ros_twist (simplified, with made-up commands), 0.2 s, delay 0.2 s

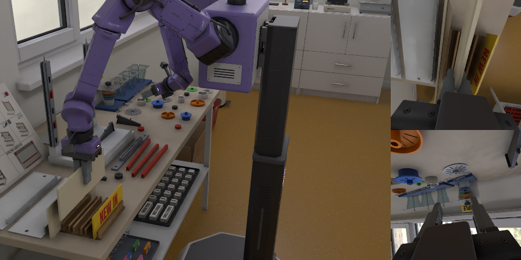R 457 -266 872, 81 -32 -50, 36 93 0, 56. L 359 504 891, 1 0 -100, -100 0 -1, 10. Base. Camera -197 1437 1521, 23 -88 -41, -96 -26 3

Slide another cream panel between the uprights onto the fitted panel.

right_twist: {linear: {x: 0.000, y: 0.000, z: 0.000}, angular: {x: 0.00, y: 0.00, z: 0.00}}
right_gripper: {position: 0.056}
left_twist: {linear: {x: 0.124, y: -0.194, z: 0.133}, angular: {x: 0.00, y: 0.00, z: 0.00}}
left_gripper: {position: 0.000}
cmd_vel: {linear: {x: 0.000, y: 0.000}, angular: {z: 0.00}}
